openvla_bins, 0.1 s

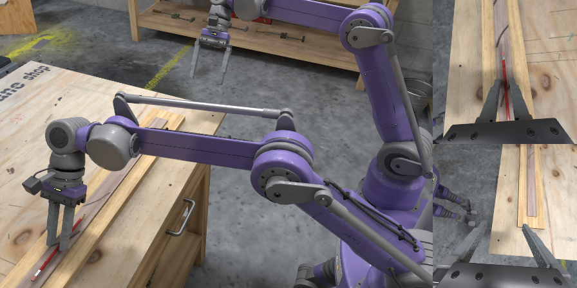R -30 -202 1043, -22 96 15, -94 -25 21, 80. L -338 209 733, -21 95 22, -94 -26 21, 21. Camera 708, 6 -75 -66

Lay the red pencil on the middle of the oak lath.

128 128 128 128 128 128 255 133 117 122 128 128 128 67
